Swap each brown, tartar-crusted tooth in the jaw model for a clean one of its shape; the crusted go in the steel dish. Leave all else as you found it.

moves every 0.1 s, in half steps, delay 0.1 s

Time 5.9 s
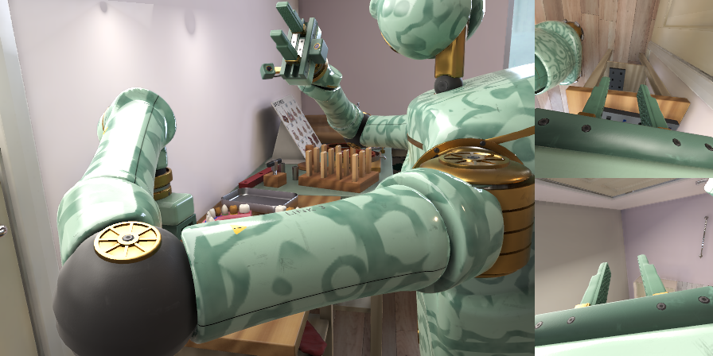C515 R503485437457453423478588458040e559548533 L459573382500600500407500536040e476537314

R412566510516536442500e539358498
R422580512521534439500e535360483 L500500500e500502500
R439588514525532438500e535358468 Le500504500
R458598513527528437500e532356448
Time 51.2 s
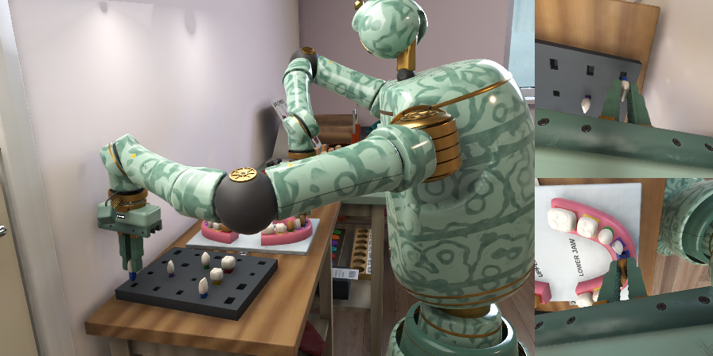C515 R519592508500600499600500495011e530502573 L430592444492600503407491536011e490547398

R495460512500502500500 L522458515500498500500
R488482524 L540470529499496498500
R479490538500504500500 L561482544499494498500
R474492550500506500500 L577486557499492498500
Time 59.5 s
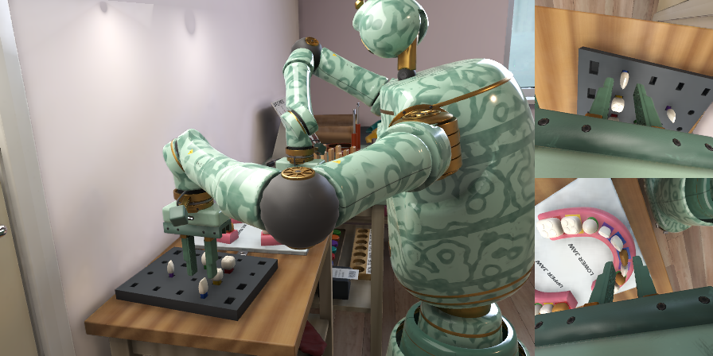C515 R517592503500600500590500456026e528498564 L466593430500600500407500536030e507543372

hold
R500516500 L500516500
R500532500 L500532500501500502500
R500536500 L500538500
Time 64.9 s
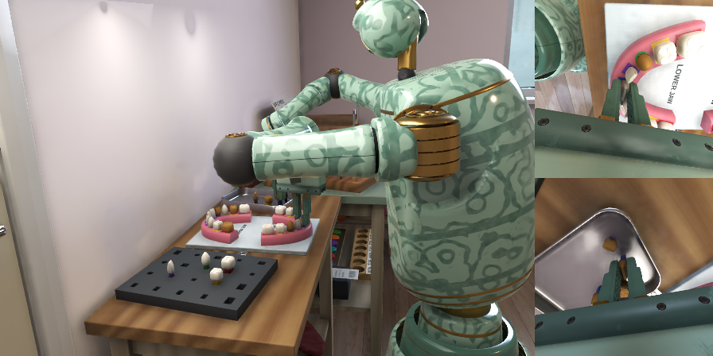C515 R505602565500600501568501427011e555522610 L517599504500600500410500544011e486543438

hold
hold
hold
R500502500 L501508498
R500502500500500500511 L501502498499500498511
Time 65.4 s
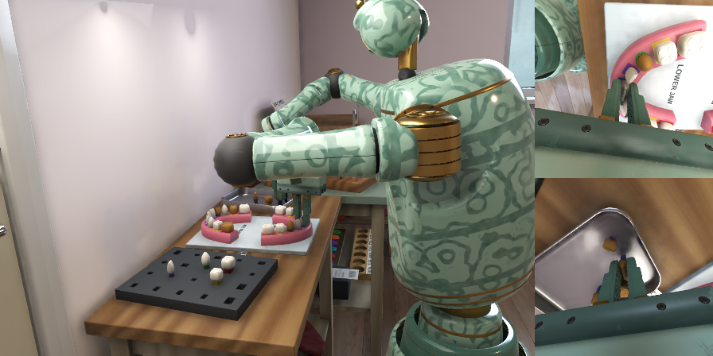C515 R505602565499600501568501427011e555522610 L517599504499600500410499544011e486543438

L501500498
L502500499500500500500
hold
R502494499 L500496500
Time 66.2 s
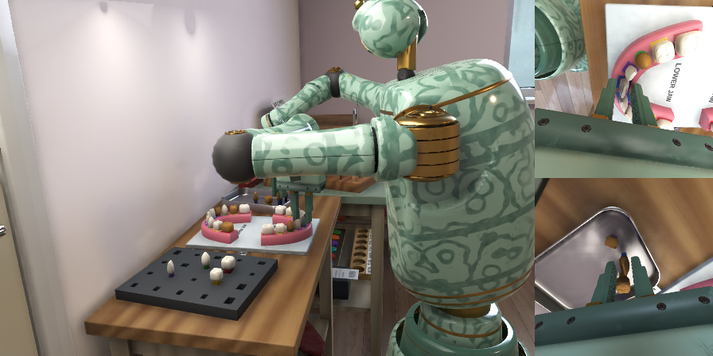C515 R505599565499600501568501427022e556520610 L517597504500600500410500544022e486540438

R502456475499504498500 L479464483500504500500
R505468447499508498500 L460472465500508500500
R506480418500512500500 L437482446500512500500e494508427
R507486399500516500500 L421490436500514500500
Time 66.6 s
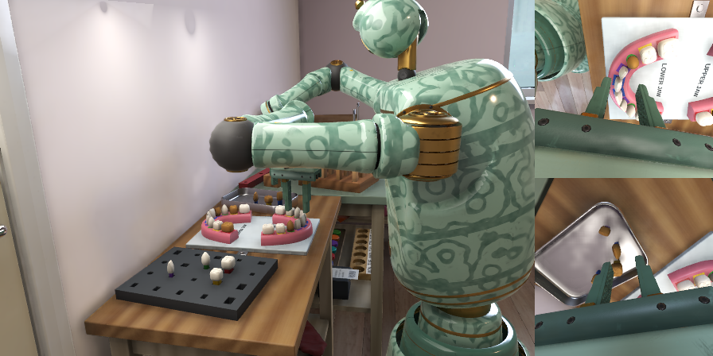C515 R505589557500600500565500424032e552513605 L510589499500600500412500548036e485536428

R507490391498516501500 L416496431500514500500
R509494390498516501500 L416498429498516501500
R509498390498516501500e440468420 L416502431498516501500
R506500389498516501500 L414504431499514502500
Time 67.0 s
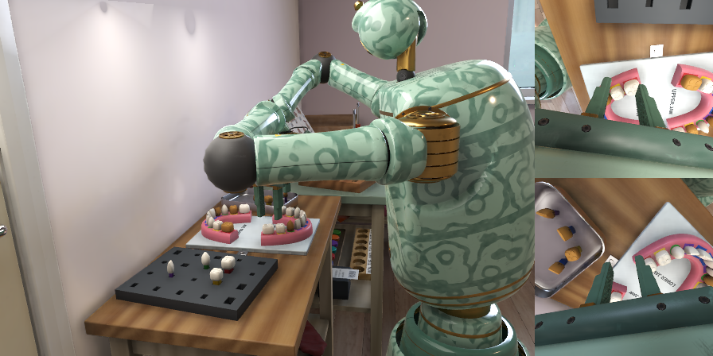C515 R507588534500600500555500417032e539506590 L492588484501600500419500558036e486540410

R506502389498516501500 L414506429501514502500
R507504391498516501500 L416508431501516502500
R506506395498516501500 L421512436499514502500
R507510405498514501500 L429514442498512501500e515526469
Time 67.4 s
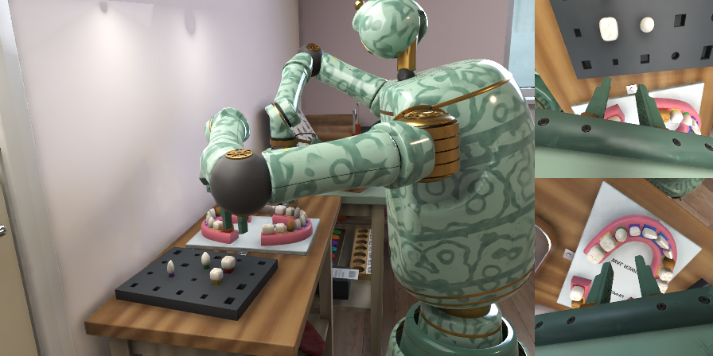C515 R509589510500600500545500411032e528502569 L474589469500600501426500567036e491544397

R506514426498510501500 L445516454498510501500
R503516450498508501500 L463516468501508502500
R502510475 L482510486501504502500
hold
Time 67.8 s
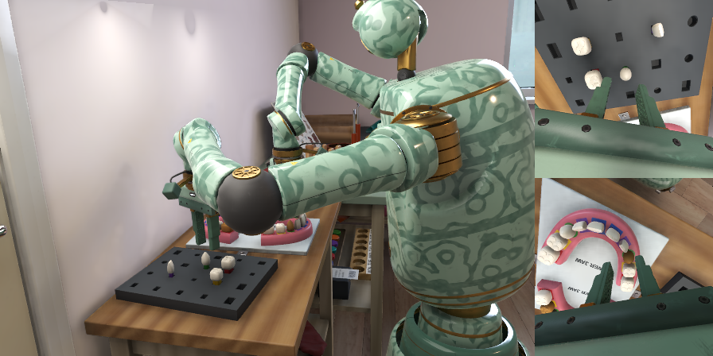C515 R510592496500600500538500408032e525502558 L463593459500600501430500572036e493549394

R500500500 L501498502
hold
R500502500 L500502500
R500516500 L502516501
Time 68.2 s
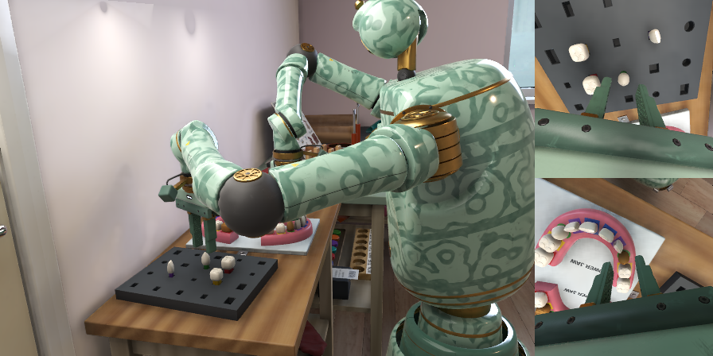C515 R510592496500600499538499408032e525503558 L463593459500600500431500572036e492549394

R500530500 L502530501
R500534500 L502534499
R500530500 L502526499
R502516501 L502514501
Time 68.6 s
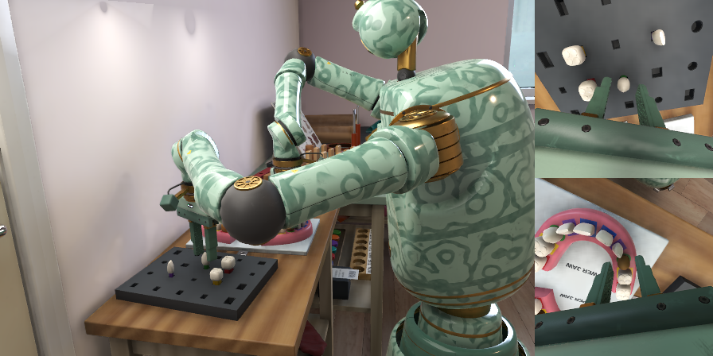C515 R509598496500600499538499408032e522507557 L463599459500600500431500572036e493553394

hold
hold
R502500499500500500468 L500498500500500500464
hold
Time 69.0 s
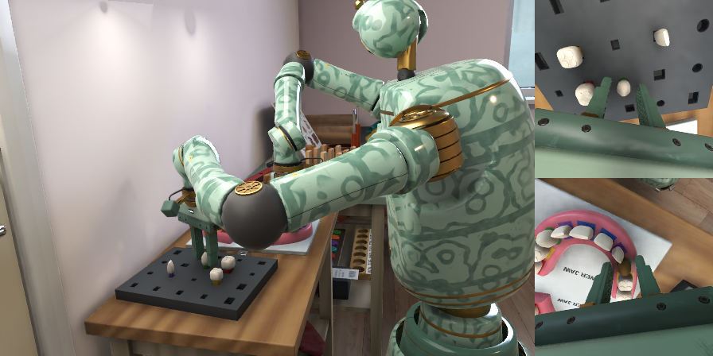C515 R509599496500600499538499408031e522507557 L463600460500600500431500572036e493553394

R500500500
L502500499
R500498500 L502498499
R500488500 L502488499
R500476500 L500476500
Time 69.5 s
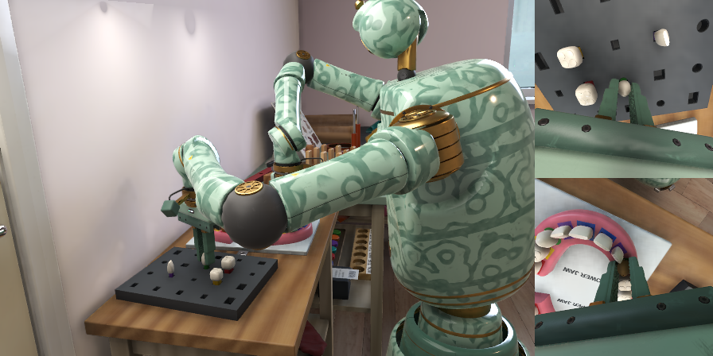C515 R510600496500600499538499407016e522507557 L463600460500600500431500572017e493553394

R500462500 L502466499
R500450500 L502456499
R500440500 L502450499
R501428502 L502446501
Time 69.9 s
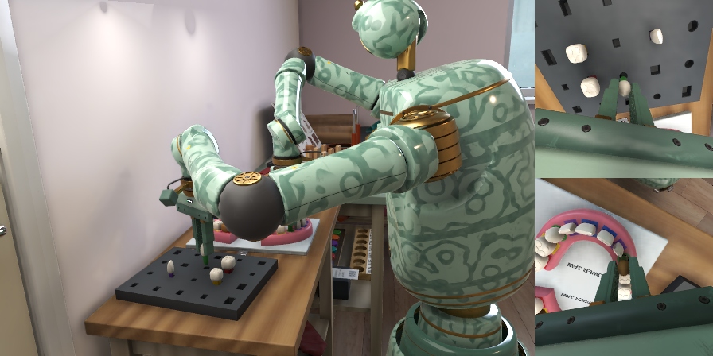C515 R509592496500600499538499408016e525502559 L463592460500600500431500572017e492547394

R493452520 L513458509500504500500
R482480544502502499500 L525472518500506500500
R470492568500504500500 L539482531500510500500
R464492584500504500500 L550484541500512500500
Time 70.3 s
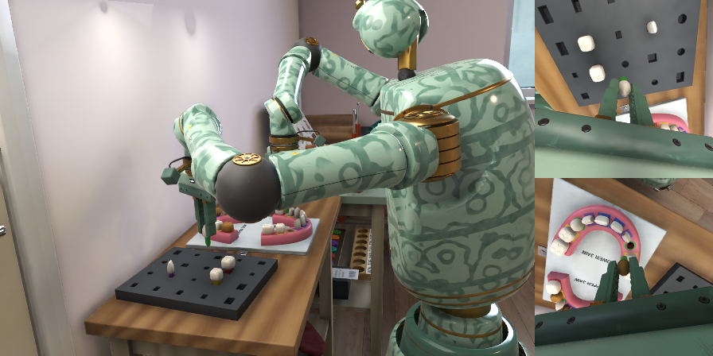C515 R506584502499600499537500407016e529499567 L466584462500600500433499574017e491542396

R461494591500504500500 L555488544500512500500
R461498591502504499500 L557492543500512500500
R461502591502504499500 L557494543500512500500
R459502591502504499500 L557496543499512498500
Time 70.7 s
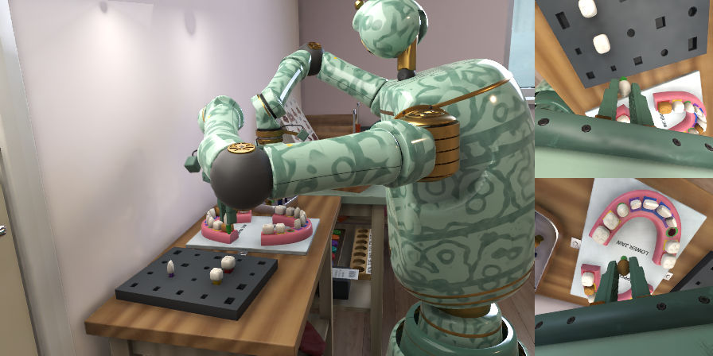C515 R498583521500600499534499406016e534503582 L478582472499600500440499580017e489539402

R460502593502506499500 L557498543499514498500
R461502591 L555498544502514499500e490502540
R461504589501504502500 L557500543502512499500e490504542
R461506589501504502500 L557500543500512500500e490500548
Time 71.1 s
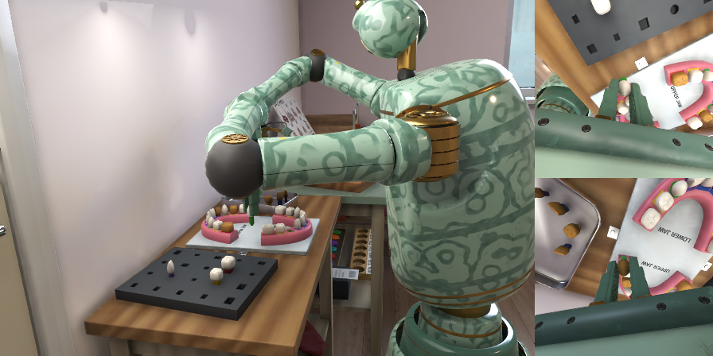C515 R489583541500600499531499405016e539508592 L490582481499600500448499586017e486539411

R461508591502504501500 L555502544500512500500
R461510589502504501500e509520520 L555504544500512500500
R462510584501504502500e505516513 L554506540502512499500
R466512577500504500500e501524512 L548508535502512499500
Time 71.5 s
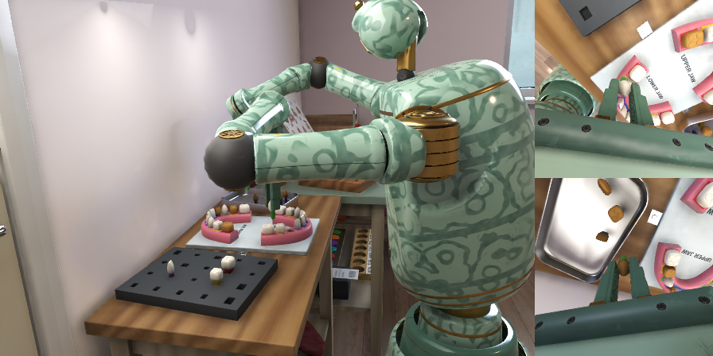C515 R480586561500600499528500404016e541513597 L502583491499600500456500590017e485538423

R474514558e498524509 L536512528499510498500
R481516538502502501500 L523514519499506498500
R490508519502502501500 L513508509
hold
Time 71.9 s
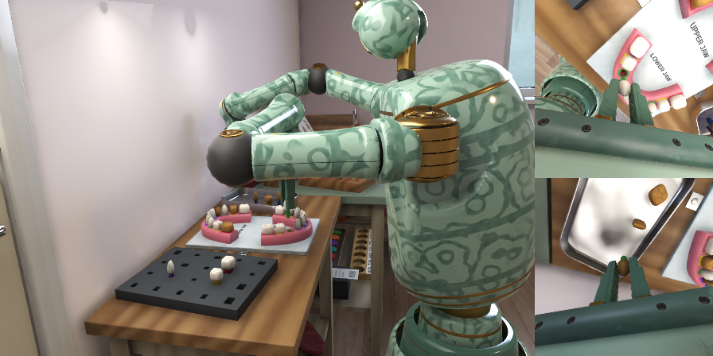C515 R474589573500600500527500404016e540517598 L508586496500600500462500592017e485540429

hold
hold
hold
hold
R501498498
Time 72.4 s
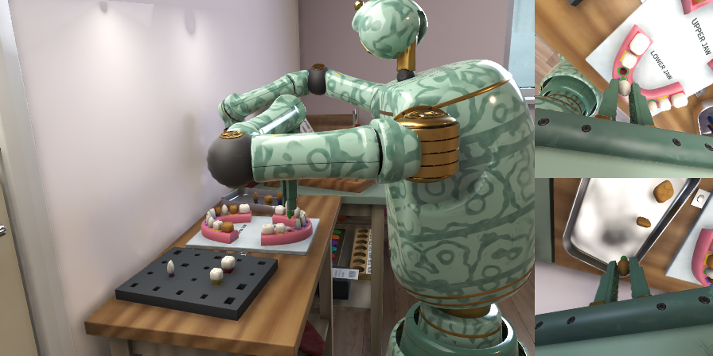C515 R474589573500600500526500403016e540517598 L509586497500600500462500592017e485540429

R501498498
hold
hold
R501514498 L502518499502500501500
R501530498 L502536499505502503500
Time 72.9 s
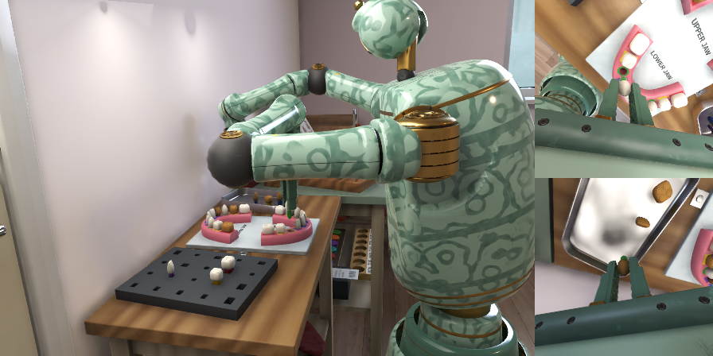C515 R475590572500600500526500403016e540518598 L509587497499600501462499592017e485542428

R500536500 L501540498
R500534500 L502532499
R502532499 L504528499
R502528499 L502526499
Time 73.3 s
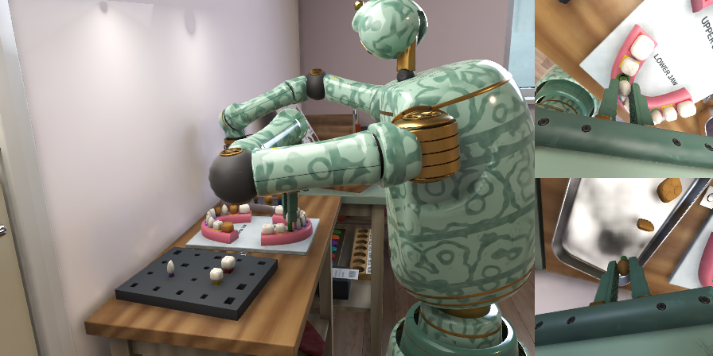C515 R474598572500600500526500404016e539522598 L509595496499600502463497593017e485548428

R500522500 L502524499
R500516500 L499526498
R500512500 L499524498
R502508499 L502518499
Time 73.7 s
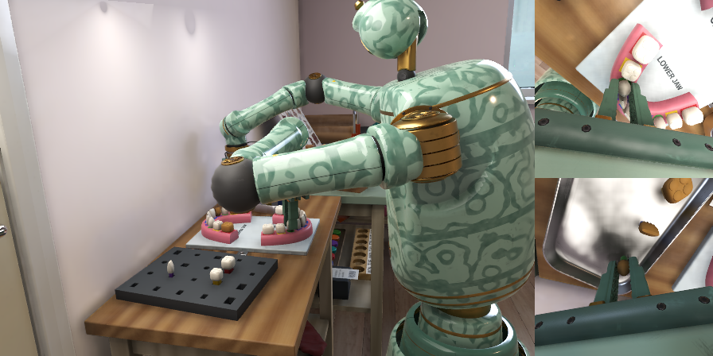C515 R474602572500600500526500403016e538524598 L509599496499600502463497593017e486552427

L502512499
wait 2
R500502500 L500506500
R500500500500500500512 L500502500499500498512
hold
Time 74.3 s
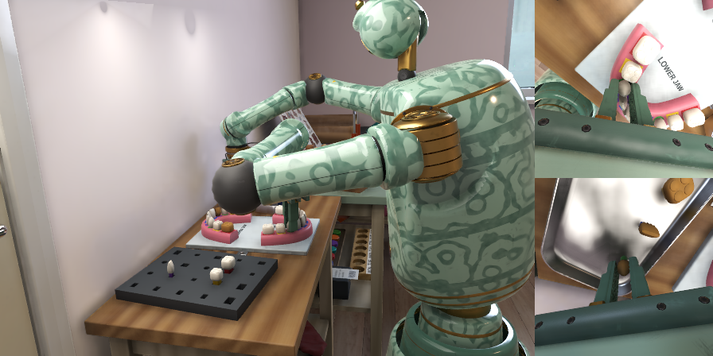C515 R474602572500600500526500403016e538524598 L509599496498600502462497593022e486552427

L502498499
hold
R502494499 L501494498
R500484500 L499486498e500494500
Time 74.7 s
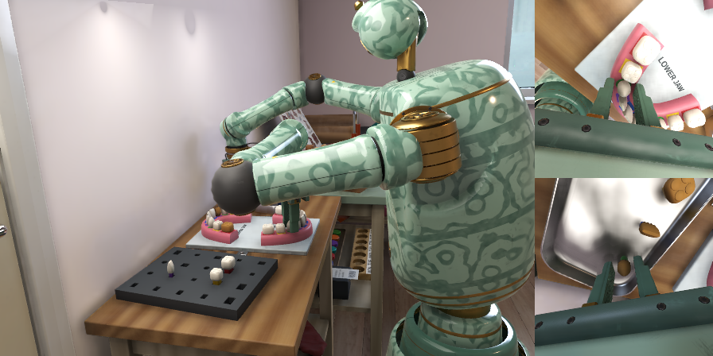C515 R474602572499600500526500403028e538524598 L509599496499600502462498593029e486552427

R500468500 L500474500e499484502
R502454499 L502462499e497472503
R501450498500500500508 L499458496500500500512
R501456487499502498500 L487464481500508500500
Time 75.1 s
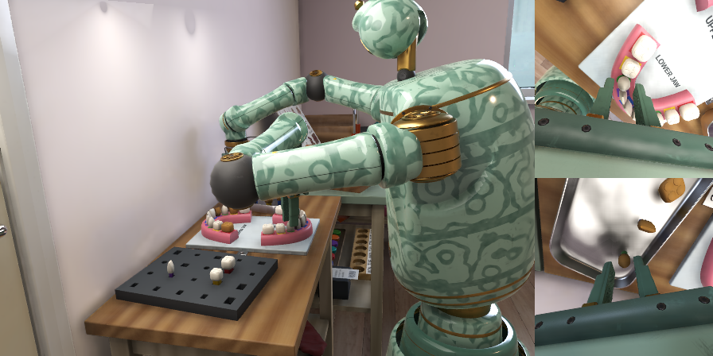C515 R474595572499600500526500403029e540520598 L509593496499600502463497593029e485546427

R499470473499504498500 L471474460498518501500
R499480455500504500500 L455484437498526501500
R497486441500504500500 L443490422498530501500
R498488435500506500500e479480468 L439494415498534501500e519524406
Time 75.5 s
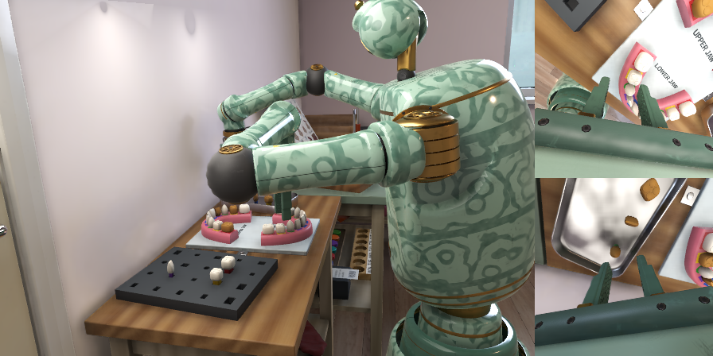C515 R474589565500600500524500403036e537516595 L501588486499600502476498597041e486546413

R498492435500506500500e479482466 L441498414498534501500
R498498436498506501500e479488468 L439502415498534501500
R498500435498506501500 L439506415498534501500
R498502435500506500500 L439508415498532501500
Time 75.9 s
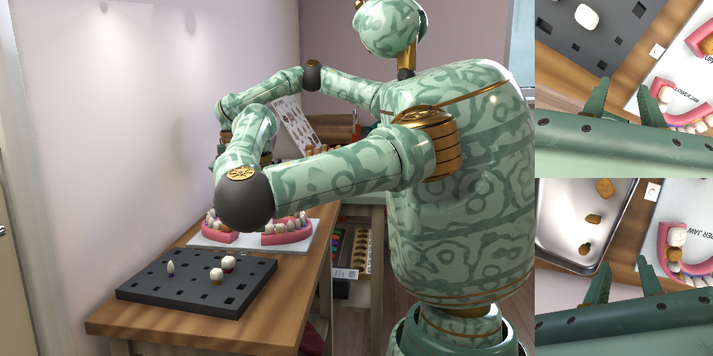C515 R473588551500600499519499402036e533513587 L488588467500600502502498600041e493551394

R498504436500506500500 L439508415498532501500
R499508440 L442512420498532501500
R499510447498504501500 L449514429498530501500
R498512459 L461516444499524502500
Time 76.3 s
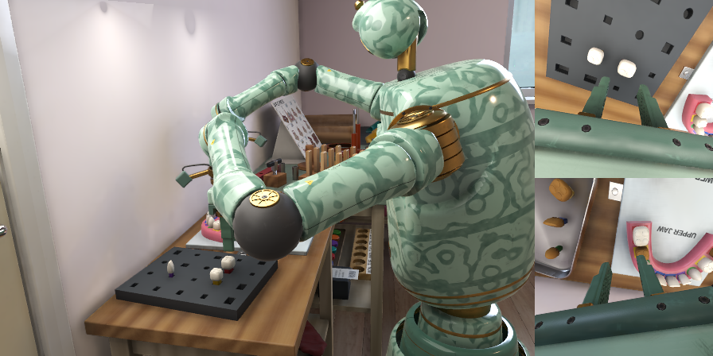C515 R473589538500600500516500401036e528513579 L475590450501600501526499597041e500555383

R500514475500504500500 L474516463499516502500
R501510489 L487510483498508501500
L497504495
hold
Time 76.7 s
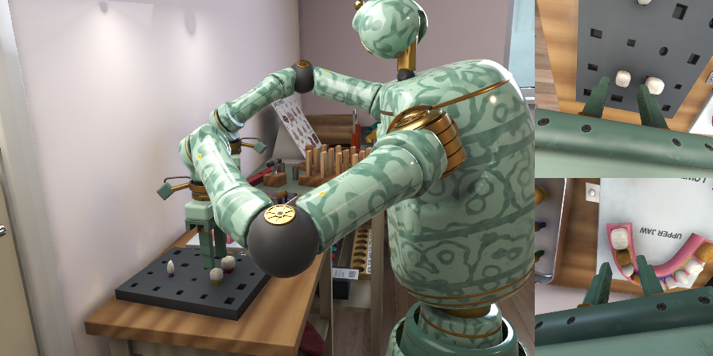C515 R473592533500600499513499401036e526514577 L470593443500600500536499593041e502557381

hold
hold
hold
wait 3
R501516502 L502516499501506502500
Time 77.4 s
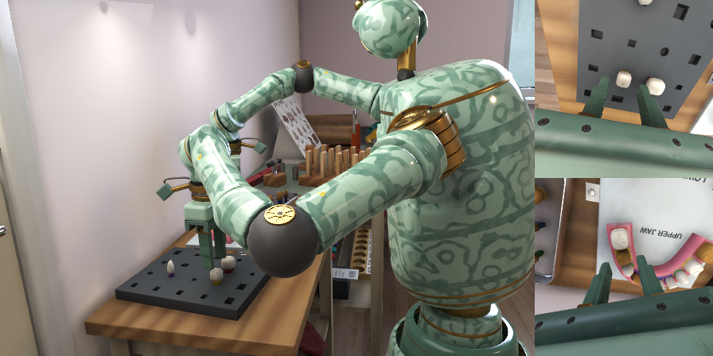C515 R473592533500600499513499401036e526514577 L470593443500600500536500593041e502557381

R501534502 L504532499501510502500
R500538500 L502534499500508500500e511532501
R500530500 L502526499e509528504
R502516499 L502514499e504514501
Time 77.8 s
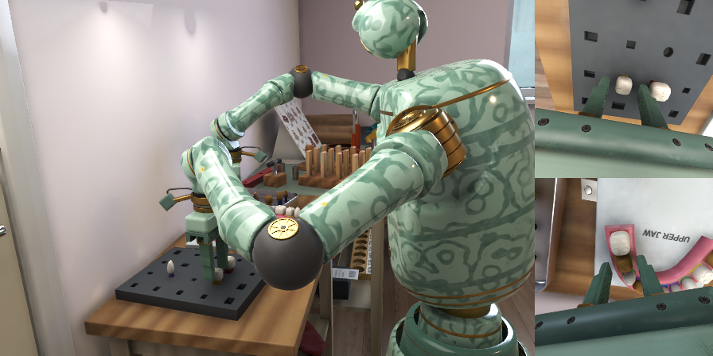C515 R472599533500600499513499401036e525518577 L470600443500600500541500591041e504563381

hold
L500500500
R502498499501500502464 L500498500500500500460
R502498499
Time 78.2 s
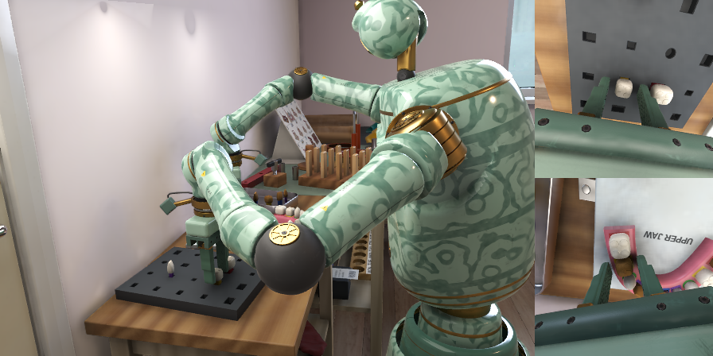C515 R472600533500600499513499401036e525518577 L470601443500600500541500591041e504564381

L502500499
R500498500 L502500499
R500496500 L502498499500498500500
R500488500 L502490499500494500500
R500476500 L502478499500492500500
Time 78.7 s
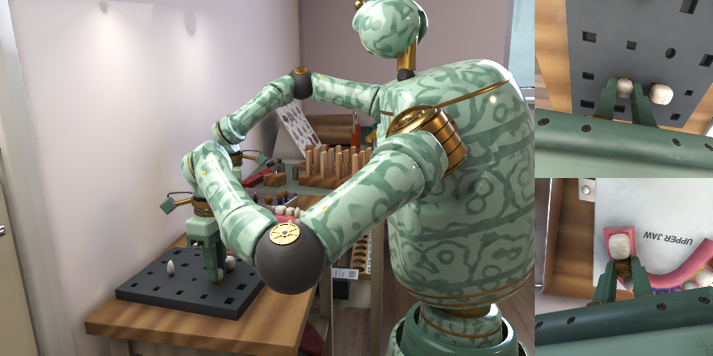C515 R473600533499600500513500401021e525518577 L470600443500600500540500592021e504564381

R500460500 L502464499
R500446500 L502456499500498500500
R500436500e511462495 L502448499
R502438501 L503446503
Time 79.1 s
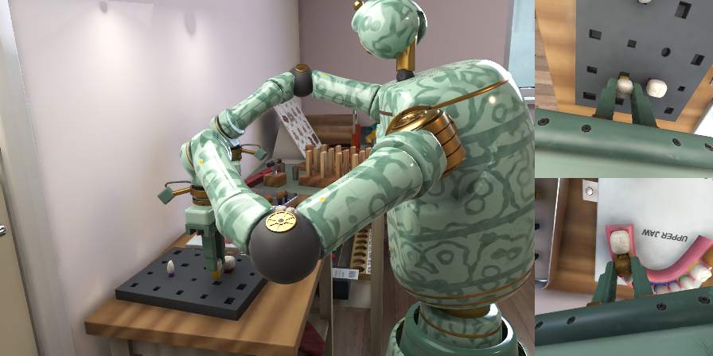C515 R472592533499600499513500401021e527513577 L470592443500600500536500593021e502556381

R504458514499498498500 L502458524500496500500
R506476531499494498500 L501472551500490500500
R505486550500492500500 L500480581500486500500
R507490560500492500500 L503484598500486500500
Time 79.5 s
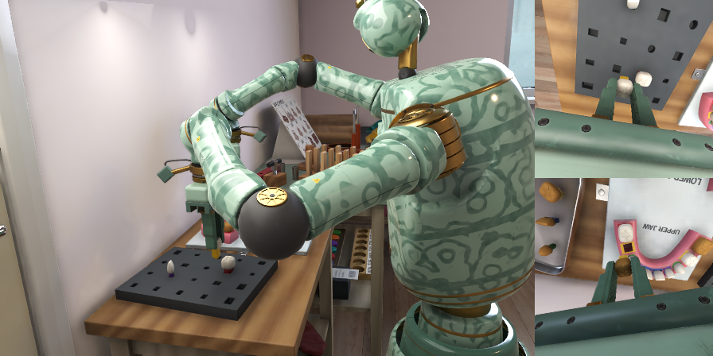C515 R473584536499600499515500401021e529510579 L470585448500600500533500594021e498552385

R509494566500490500500 L505488606500484500500e455490590
R509498568500490500500 L503492609502484501500
R507502568502490499500 L503496609502484501500
R507500568502490499500 L505494608502482501500
